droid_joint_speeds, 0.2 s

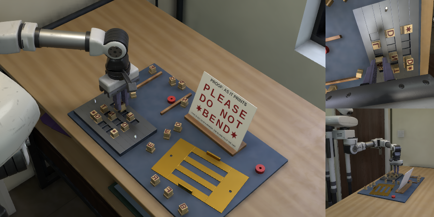R joints -64 96 93 119 86 84 48, 665 38 58, -1 -1 -100, -98 20 1, 16. Torso joints 599. Base. Camera -46 -636 1036, 56 41 -72, 59 -81 0

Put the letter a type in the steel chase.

[0.01, -0.02, 0.03, 0.00, 0.03, -0.02, -0.01, 1.00, 0.000, 0.000, 0.000, 0.00]
